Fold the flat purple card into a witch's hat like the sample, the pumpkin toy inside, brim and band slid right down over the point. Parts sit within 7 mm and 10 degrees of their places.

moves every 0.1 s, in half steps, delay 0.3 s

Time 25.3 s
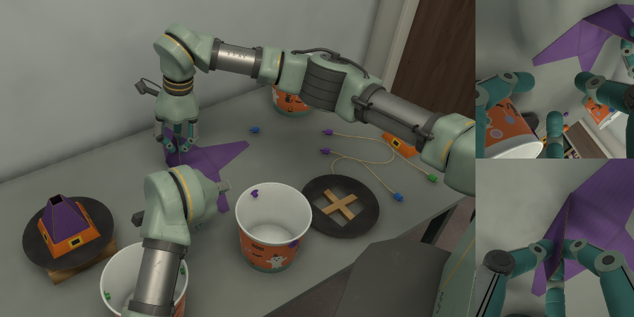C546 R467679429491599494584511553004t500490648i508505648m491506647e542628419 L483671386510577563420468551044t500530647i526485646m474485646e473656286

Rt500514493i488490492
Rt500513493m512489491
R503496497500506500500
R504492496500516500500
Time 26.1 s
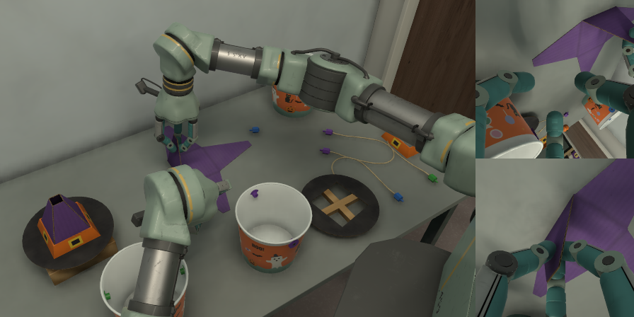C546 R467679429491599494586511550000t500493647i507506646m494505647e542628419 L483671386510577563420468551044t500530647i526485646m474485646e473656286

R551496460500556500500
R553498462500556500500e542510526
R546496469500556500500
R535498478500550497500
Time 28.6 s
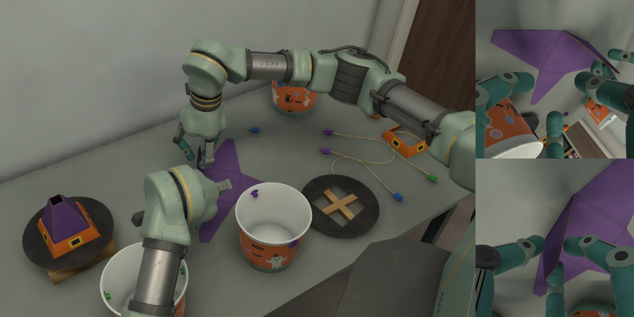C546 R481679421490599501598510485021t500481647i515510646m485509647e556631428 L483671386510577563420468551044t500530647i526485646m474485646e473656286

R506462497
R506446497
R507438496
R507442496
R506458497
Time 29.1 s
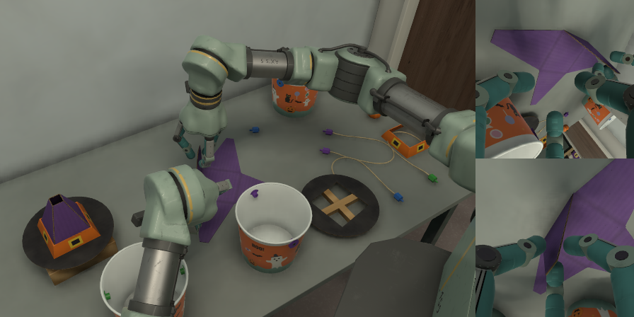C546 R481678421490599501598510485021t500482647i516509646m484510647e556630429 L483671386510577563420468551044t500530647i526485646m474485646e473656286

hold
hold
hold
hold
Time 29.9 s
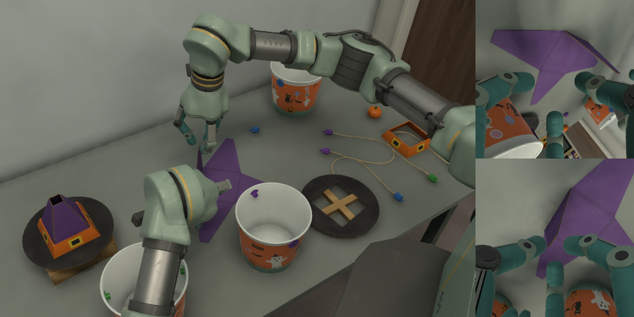C546 R482667421490599501598510485021t500482647i516509646m484510647e556624429 L483671386510577563420468551043t500530647i525485646m474485646e473656286

R514512543496438524500t500475500i524514500m476514500 L516550521497570500500t500498500i498501500m502501500
R513512548499436527500t500479500i520512500m480512500 L513596518501572499500t500494498i494503497m506504497
R513514545502436530500 L507622513506568497500t500487495i485509492m515509492
R511512546502436532500 L504626507507560496500t500499500i498501500m501501500
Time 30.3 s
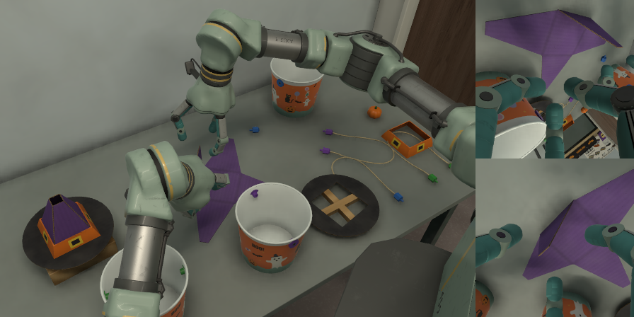C546 R483669426481598496598519509075t500453646i539522647m461522647e562626432 L485666388525579556437469571019t500518645i515491645m485491645e471649289

R514512546504436534500 L503600503506542497500t500495498i494504497m506504497
R514512546505436532500 L503570500t500508504i508495505m492495505e526520525
R514512546508438535500 L503538497501508501500
R514512546512440536500 L501516496
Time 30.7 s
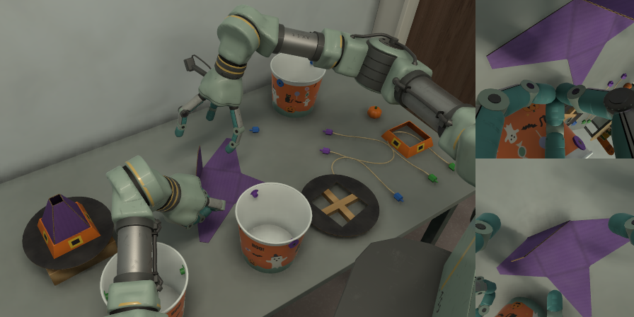C546 R484671434468594487584534543110t500437647i554532647m445532647e571629435 L487685390546577544467469589004t500511644i508495643m491495643e475650295

R513512548512442539500
R513512548514442541500
R513514548514442541500
R514514546517444541500
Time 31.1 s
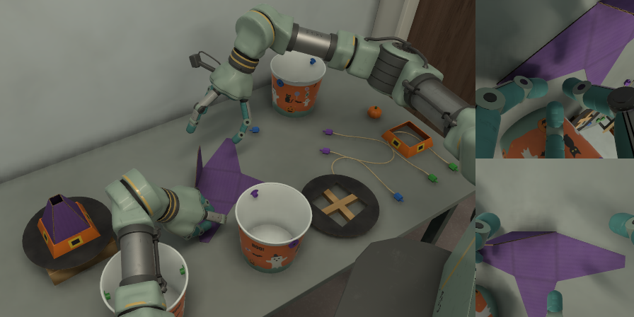C546 R486674441457587477556546570111t500437647i555532647m445532647e578633437 L487692390549576542473468591018t500517647i514492646m485492646e478653298

R513512545520446543500
R513514545521448545500
R511518541520454543500
R509524537519460538500
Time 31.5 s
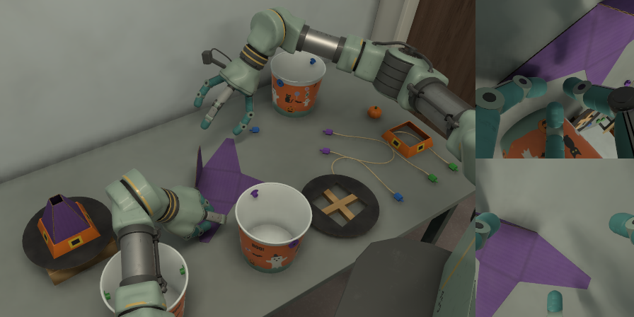C546 R487676448448579469524549584111t500437647i555532647m445532647e582636437 L487692390549577542473468591019t500518647i515491647m485491646e478653298

R506530522513472527500
R505532510
R503524500
hold
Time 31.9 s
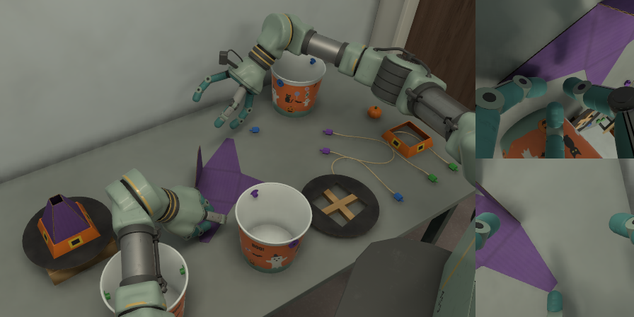C546 R489679456439569461486539591111t500437647i555532647m445532647e582639436 L487692390549577542473468591019t500518647i515491647m485491646e478653298

hold
hold
hold
hold
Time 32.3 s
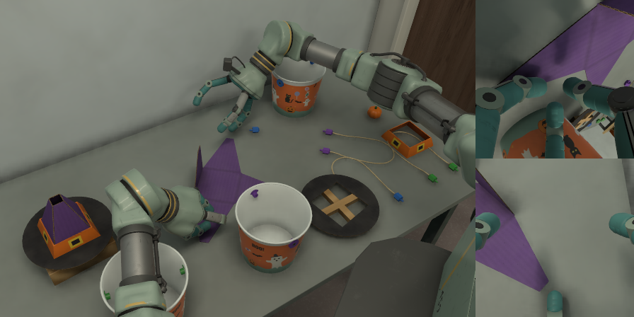C546 R489683457438567460481537591111t500437647i555532647m445532647e580641435 L487692390549577542473468591019t500518647i515491647m485491646e478653298

R501504493 L503504497
R503510489 L506512497
R501514487 L506522497500498500500
R503512489 L504526496
R501506487 L501520496
R500502483
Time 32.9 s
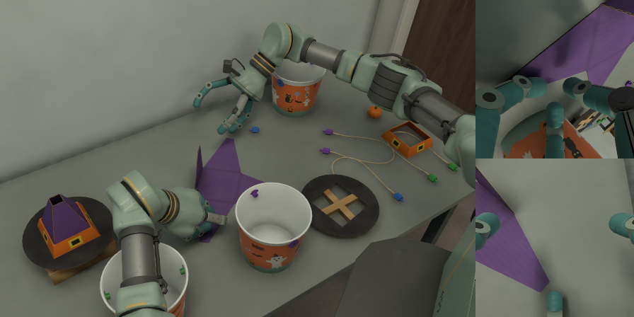C546 R489684457438567460481537591111t500437647i555532647m445532647e580642435 L487693390549577542473468591019t500518647i515491647m485491646e478654298

R498500482 Li505497502
R497500480 Li507496503
R498500484 L506508500i509495503
Rm499499500 Li510494504
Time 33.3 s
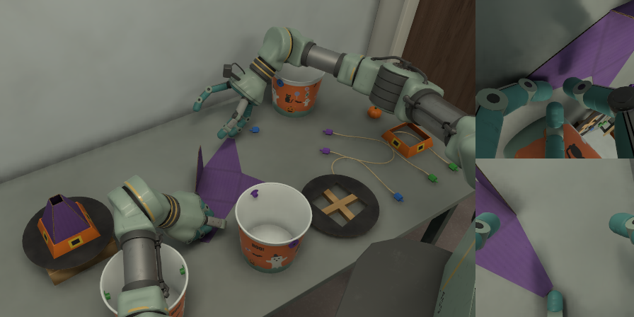C546 R489686455438567460481537591110t500437647i555532647m445532647e581643435 L487696390548577542472468590015t500518647i510495644m485491646e479655297

Rm499497500 Li511494504
Li511494504
Rm498496501 Li512494505
Rm498495501 Li513493505
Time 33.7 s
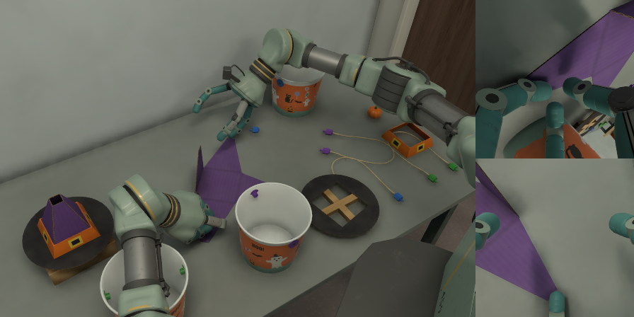C546 R489686454438568460481536591111t500437647i555532647m446535646e583643435 L487696390548577542472468590016t500518647i510494644m485491646e479655298

Li513493505
Rm498494500 Li514493505
R498496493
R498488493m498494500 Li515493504
R500478492m497493501
R498468490 Li516492504
R498458487m501492501 Li516492505
R498450484 Li516492505
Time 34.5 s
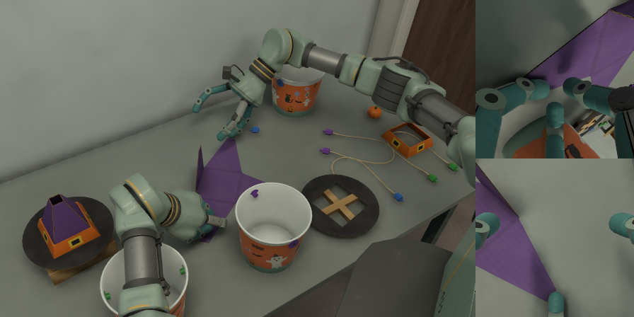C546 R489686454438568460481536591112t500437647i555532647m444534646e583643435 L487695390548577542472468591017t500518647i512492646m485491646e479655298

R497442477m504491501 Li517492505
R496438469m504491501
R495436459m505490501 Li517492505
R492434451496496502500m505490501
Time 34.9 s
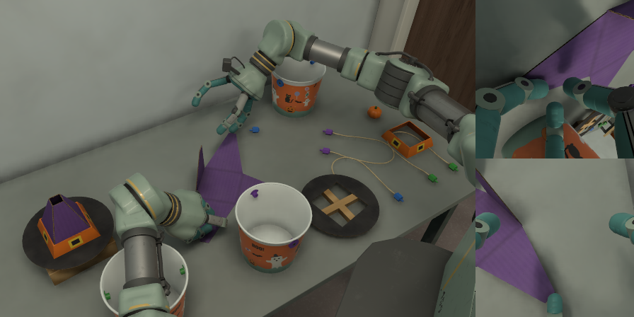C546 R489679453438568461481536591114t500437647i555532647m441534646e584641436 L488695390548577542472468591018t500518647i513492646m485491646e479655298

R490438441494494500500m505489501 Li518492505
R488444431494492500500
R488452425497490500500e493500499 Li518491505
R488460423497490500500m501497500
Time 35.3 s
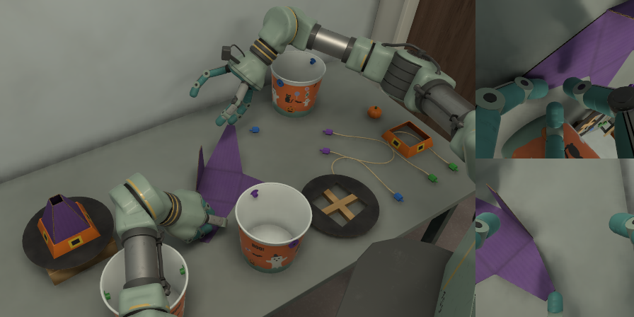C546 R489670449438568461481535592112t500437647i555532647m444533646e586637437 L488695390548577542472468591018t500518647i513492646m485491646e479655298

R488470420499490501500m498499500 Li519491505
R489478421499490501500m497501500
R489486418499490501500m496502500
R489496418499490501500m497503500 Li520490505
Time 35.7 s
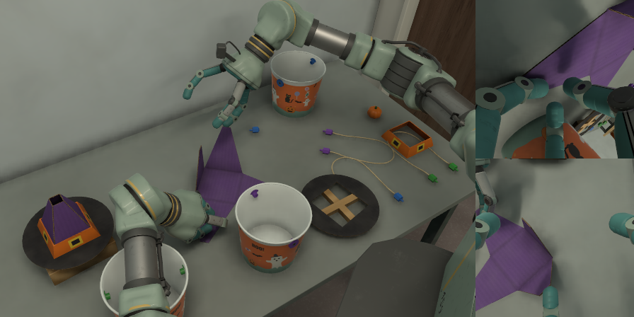C546 R486662436441568456475537590106t500437647i555532647m448524647e586636437 L488695390548577542472468590018t500518647i513492646m485491646e479655298

R489506421499492501500m497503500
R491516425500494500500m498503499
R491522431m499504499 Li520490505
R491526439m501504500
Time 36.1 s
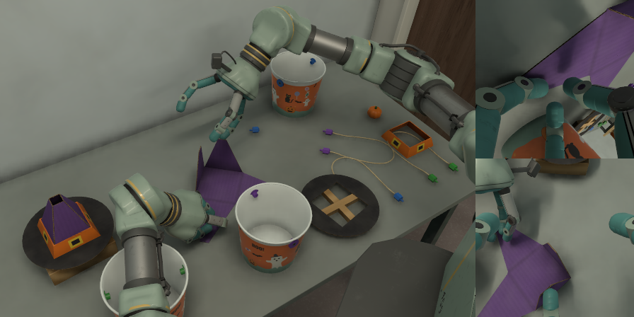C546 R485660425443567453471537588109t500437647i555532647m445526647e585637437 L488695390548577542472468590018t500518647i514492646m485491646e479655298

R493534452 Li521490505
R495542468 Li521489505
R498550487
R502558507
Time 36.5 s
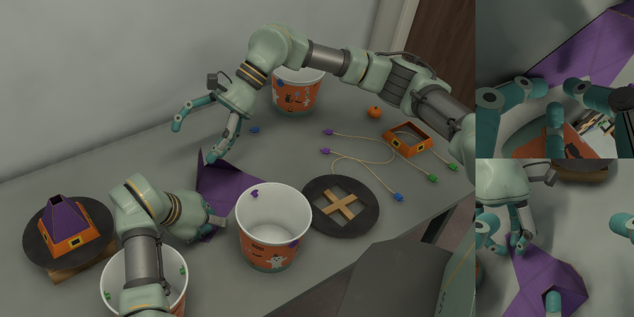C546 R483664412444567452469537588111t500437647i555532647m444531647e585640436 L488695390548577542472468590018t500518647i514492646m485491646e479655298

R503558517
R503556520
R502550513 Li521489505
R502542504
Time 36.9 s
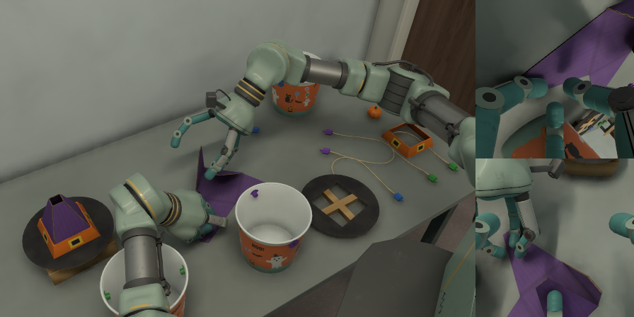C546 R483672411444567452469537588111t500437647i555532647m445532647e585645435 L488695390548577542472468590019t500518647i514492646m485491646e479655298

R501536496 Li522489505
R498528493 Li522489506
R498520493m500500499
hold
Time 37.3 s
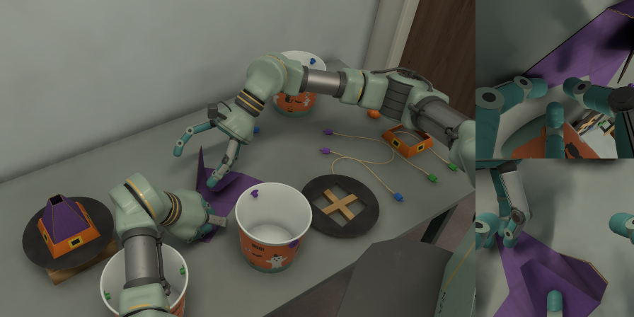C546 R483681413444567451469537587110t500437647i555532647m445532647e586648434 L488695391548577542472468590019t500518647i514492646m485491646e479655298

R500504497
hold
Rm499501500
hold
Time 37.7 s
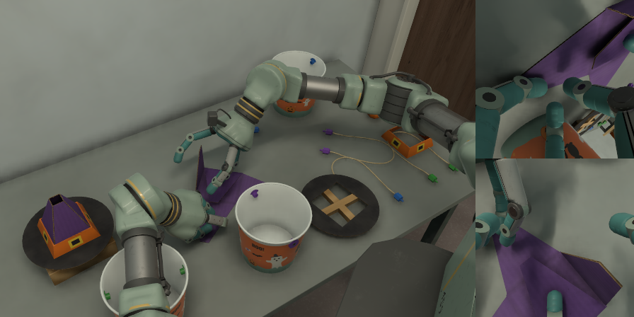C546 R483684412444567452469537588110t500437647i555532647m446531646e586650433 L488695391548577542472468590019t500518647i515492646m485491646e479655298

Rm498501501 L501514496
L501504496
L500494494i522488505
Rm497501500 L493480490i522488505
Rm497502500 L483466481
L469446468i516491504
Rm496503499 L462434461i509494502
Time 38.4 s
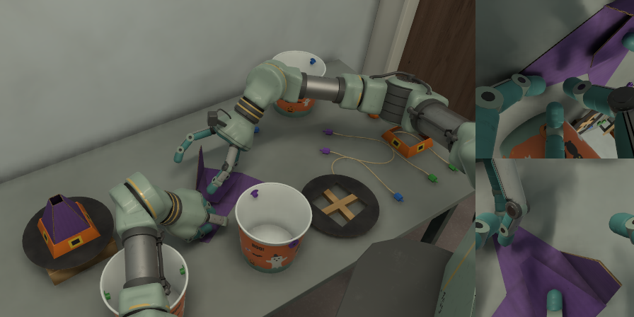C546 R483684412444567452469537588109t500437647i555532647m447531647e586650433 L488694391548577542472468590021t500518647i518490648m485491646e479654298

L469444468i494503499
Rm496503499 Li484509496
Li483509495
Rm496503500 L500494497
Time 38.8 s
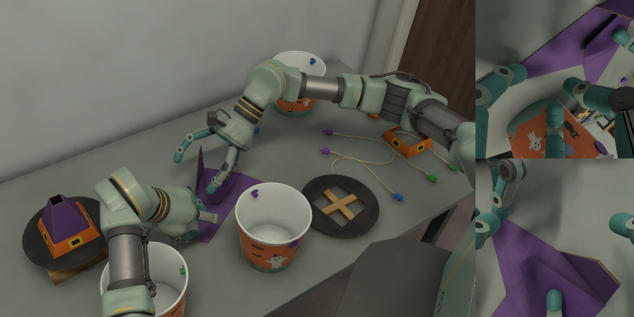C546 R483684412444567452469537588110t500437647i555532647m446531647e586650434 L483686386548577542472468590034t500518647i534481652m485491646e475651294

hold
hold
hold
Rm495504499
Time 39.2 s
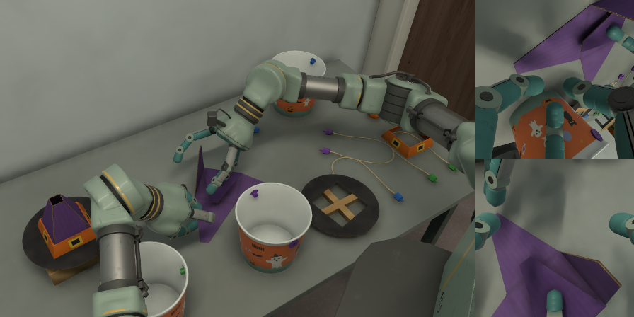C546 R483684412444567452469537588110t500437647i555532647m446531647e586650434 L482684385548577542472468590021t500518647i518490647m485491646e473649293

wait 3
R501496499
R502474507m495504499
R505452518
R508436535m498502500
R511440549m502498500
R510454562500504500500
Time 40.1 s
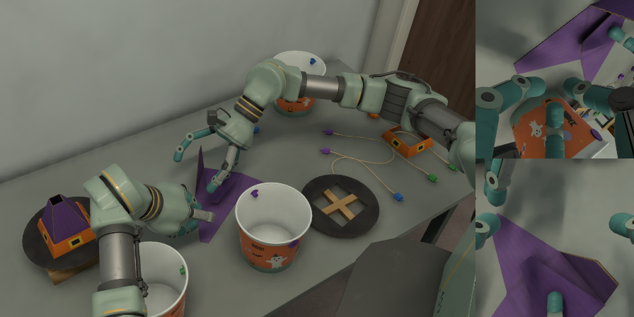C546 R483683413444567452469537588112t500437647i555532647m443534646e586650434 L482684385548577542472468590020t500518647i516491647m485491646e473649293

R513468570500506500500m503498500
R529462577500506500500
R546450577
R541454556
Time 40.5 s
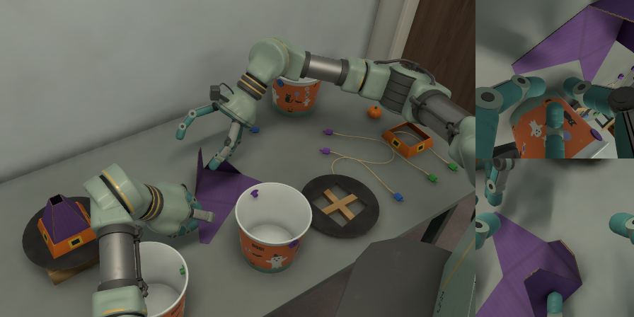C546 R484674421443567452469537588112t500437647i555532647m444533646e586644435 L482684385548577542472468590020t500518647i516491647m485491646e473649293

hold
hold
R501496499
hold
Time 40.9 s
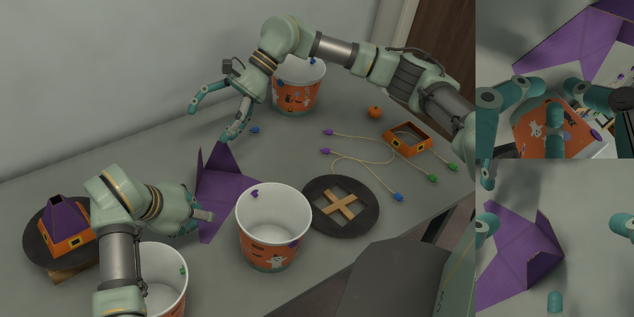C546 R490668433442567453471537588111t500437647i555532647m445532646e590639437 L482684385548577542472468590020t500518647i516491647m485491646e473649293

hold
R527500506504506498500t500508500i493496500m508495501
R556502517510512495500t500511500i490494500m511493501
R591506529517520491500t500510500i490494500m511493500
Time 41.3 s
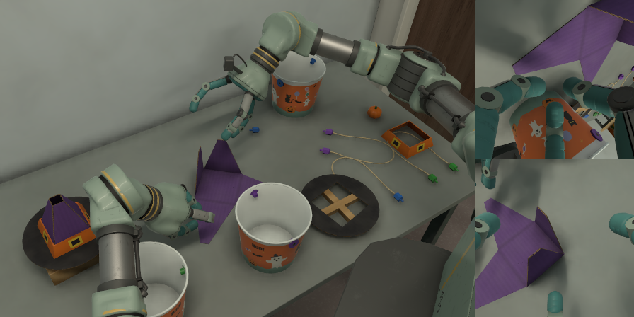C546 R490667434443567453471537588111t500437647i555532647m445532646e590638438 L481684385548577542472468590020t500518647i516491647m485491646e473649293

R614510537522524488500t500506500i490494500m510494500
R627510541525528488500t500504500i490494500m510494500
R631512542525530488500t500504500i490494500m510494500
R633512543525530488500t500507500i496497500m505497500
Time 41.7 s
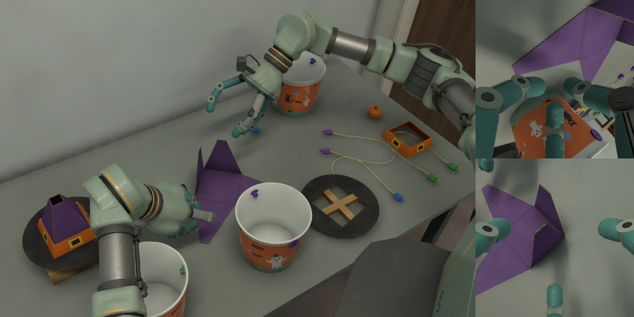C546 R497668436442570459477534591090t500447647i546527647m454526647e598637438 L482684385548577542472468590020t500518647i516491647m485491646e473649293

R631512545525530488500t500512500i496497500m504498500
R631512545525530488500t500503500i495497499m505497499
R631512545525530488500t500510498i483490495m517490495
R633512543525530491500t500502500i498499500m502499500
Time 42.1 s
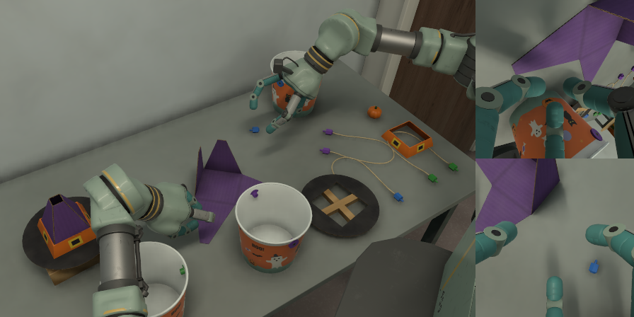C546 R518671444442579480495521598070t500453647i536521647m465520647e621629437 L482684385548577542472468590020t500518647i516491647m485491646e473649293

R633512543525530491500t500512498i490495498m509495498
R633514543527530492500t500500501i507504502m492505502
R630514543527530492500
R630514543527530492500
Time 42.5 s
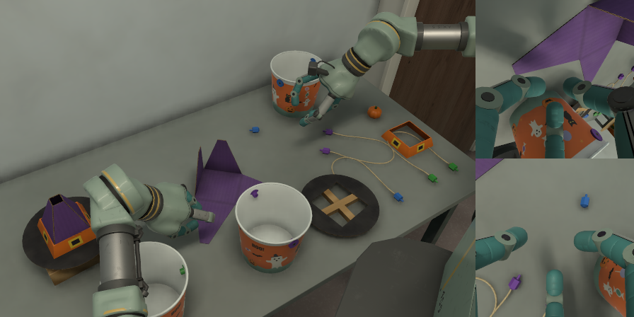C546 R540673453445583501513507599047t500463646i525514645m475514645e639614431 L482684385548577542472468590020t500518647i516491647m485491646e473649293

R630514543527530492500t500498500e548448452
R631514545525530494500e548464452
R631514545527530495500e550482453
R631514545527532495500e553496453
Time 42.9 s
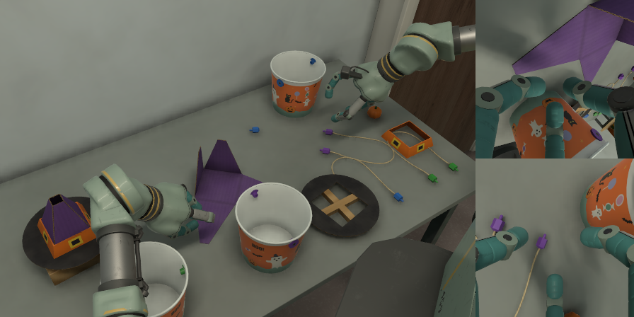C546 R564677462452584525531490594057t500463647i531518646m468519646e651600422 L482684385548577542472468590020t500518647i516491647m485491646e473649293

R624516541527530495500e553514456
R596530530520522497500
R560540518513514498500
R527534509
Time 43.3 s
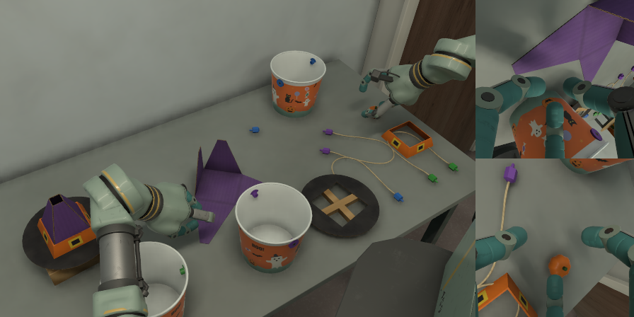C546 R585679470460580545546475585059t500462646i532518646m468519646e659595414 L482684385548577542472468590020t500518647i516491647m485491646e473649293

R509518503
R501504499501502499500
hold
hold
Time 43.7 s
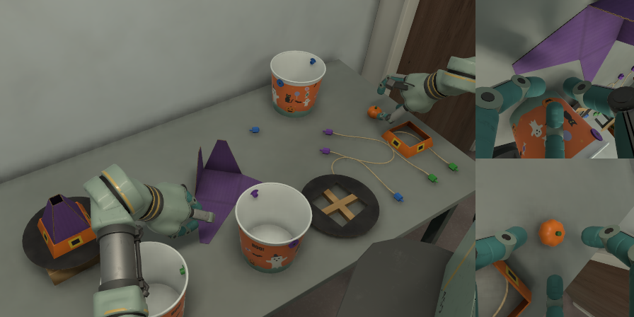C546 R596685474465577554553469579059t500462646i532518646m468519646e665599410 L482684385548577542472468590020t500518647i516491647m485491646e473649293

hold
R494510506t500502500i497498500m503498500
R489522514t500508498i490494497m510494497
R484534523t500503499i496498499m504497499
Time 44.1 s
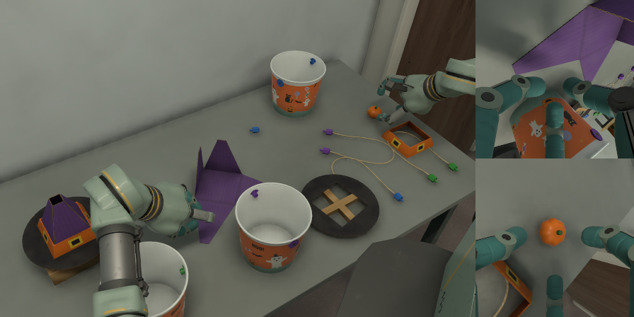C546 R596686474466577554553468578059t500462646i532518646m468519646e665600410 L482684385548577542472468590020t500518647i516491647m485491646e473649293

R484538526t500499501i502502501m498501501
R485536522i505503502
R489530517
R493516510
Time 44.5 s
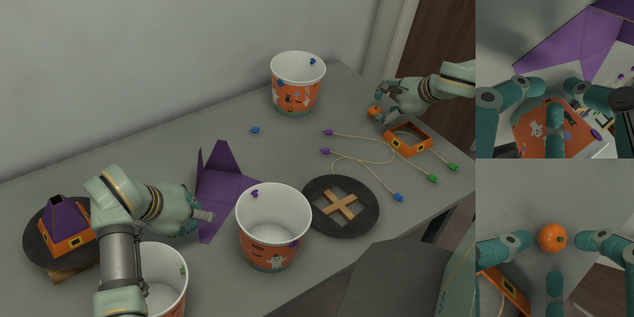C546 R594689476466577554553468579045t500468645i526515645m474515645e663603413 L482684385548577542472468590020t500518647i516491647m485491646e473649293

hold
hold
R500500497
hold
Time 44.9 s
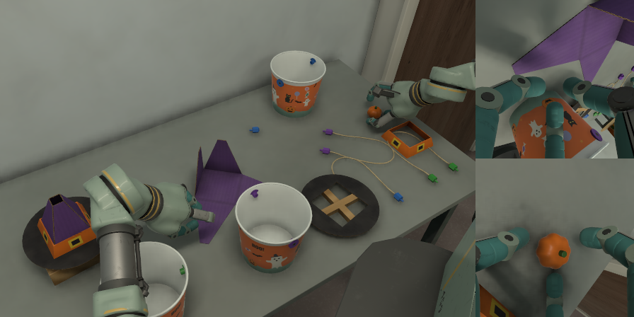C546 R592695480466577554553468579054t500465647i530518647m469518647e660607417 L482684385548577542472468590020t500518647i516491647m485491646e473649293

hold
Rt500499500
Rt500508500i492496500m508495500
R500500500t500512500i489494500m511494500
R500500500t500512500i489494500m511493500
Rt500504500i497498499m503498499
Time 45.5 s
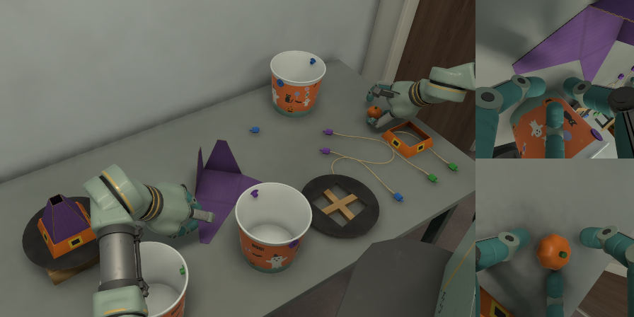C546 R592695480466577554553468579053t500466647i530517647m470518647e660607417 L482684385548577542472468590020t500518647i516491647m485491646e473649293

Rt500505498i494496497m507496497
Rt500508497i490494495m510494495
Ri490494496m510494496
hold
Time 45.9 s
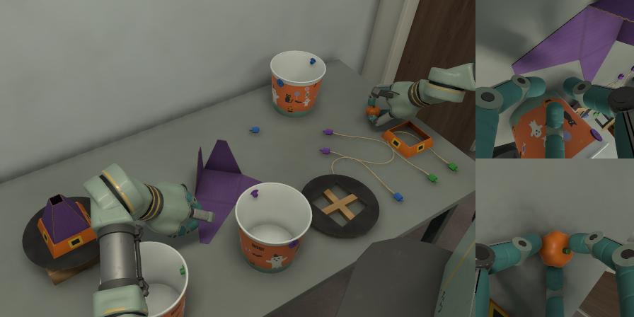C546 R592695480466577554553468579030t500477647i520512646m480512646e659607417 L482684385548577542472468590020t500518647i516491647m485491646e473649293

hold
Rt500507497i490495496
Rm509495496
Rm510495496
Ri490494496
hold
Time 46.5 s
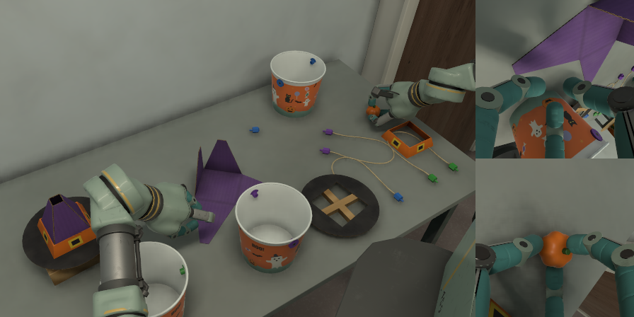C546 R592695480466577554553468579026t500479646i518511646m482510646e660607417 L482684385548577542472468590020t500518647i516491647m485491646e473649293

Rt500508497
hold
R500482497
R497456497
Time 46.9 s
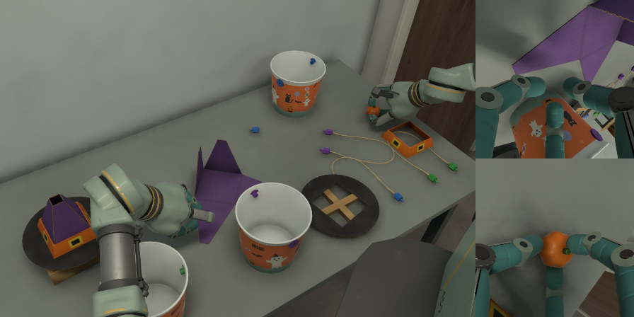C546 R592695480466577554553468579026t500479646i518511646m482510646e660607417 L482684385548577542472468590020t500518647i516491647m485491646e473649293

R477430495500496497500
R443414493498488496500
R412422480497480494500
R390444456496476496500
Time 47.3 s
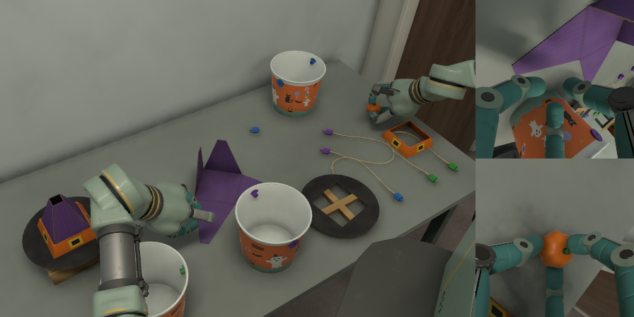C546 R591692480466577554553468579025t500480646i518511646m482510646e660606417 L482684385548577542472468590020t500518647i516491647m485491646e473649293

R385468432496474496500
R385482418496474496500
R389490411496474496500
R387492410497474497500
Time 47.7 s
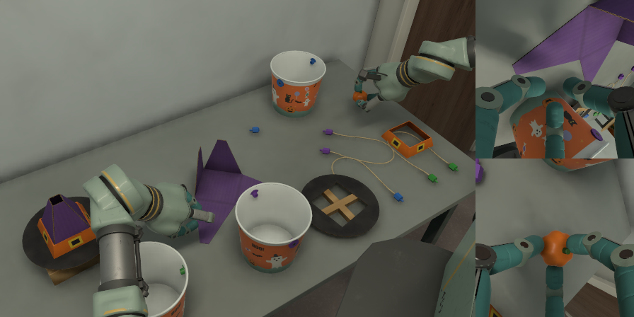C546 R580681478463578550545468583025t500480646i518511646m482510646e656601419 L482684385548577542472468590020t500518647i516491647m485491646e473649293

R387494407497474497500
R386494408497474497500
R386494408497474497500
R389496408497474497500
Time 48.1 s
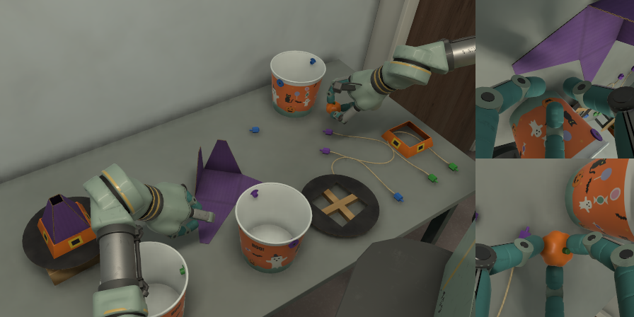C546 R561679464459581542532469590025t500480646i518511646m482510646e650606424 L482684385548577542472468590020t500518647i516491647m485491646e473649293

R390498407499474499500
R393502404499474499500
R396508401499474499500t500506498i489494495m510495496e392576530
R400516397499474499500
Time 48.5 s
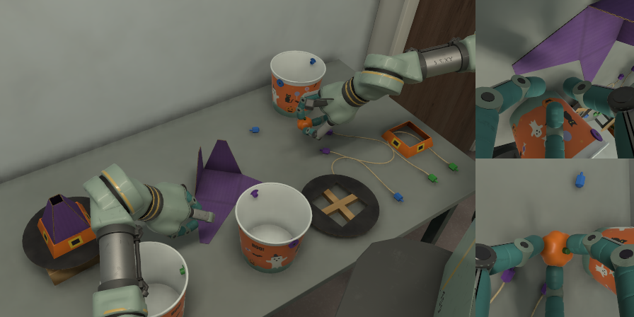C546 R542679450454582535518470594025t500480646i518511646m482510646e638617432 L482684385548577542472468590020t500518647i516491647m485491646e473649293

R402520394500474500500
R405524394500474500500
R407528403499476501500
R409532422499480501500
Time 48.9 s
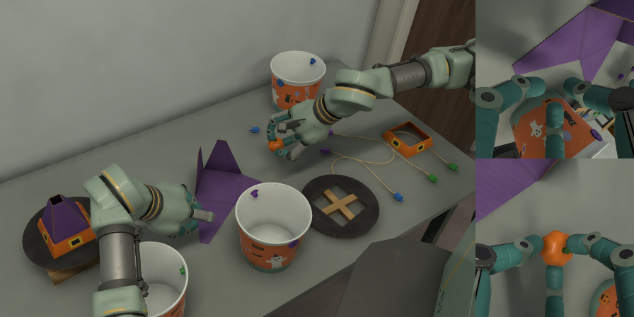C546 R522681432450583526502471596025t500479646i518510646m482510646e621629437 L482684385548577542472468590020t500518647i516491647m485491646e473649293

R418536450500486500500
R431534476
R452526496
hold
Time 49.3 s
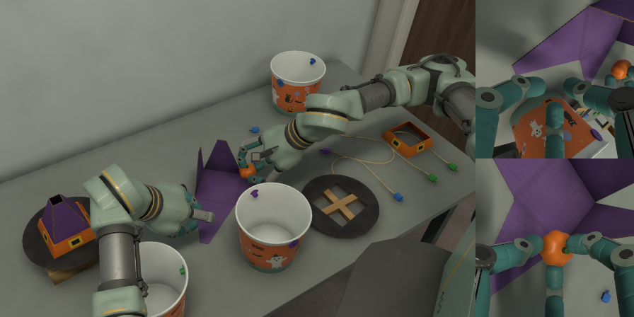C546 R507687417447583519489472595025t500479646i518510646m482510646e603640438 L482684385548577542472468590020t500518647i516491647m485491646e473649293

hold
hold
R501498499
hold
